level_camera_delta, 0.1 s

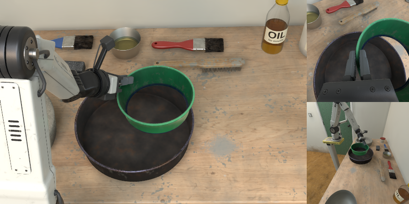R -105 871 758, 58 57 58, 80 -26 -54, 7. Camera 1044, -3 79 62, 100 4 0

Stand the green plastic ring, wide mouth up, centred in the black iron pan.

R454521497500489500493
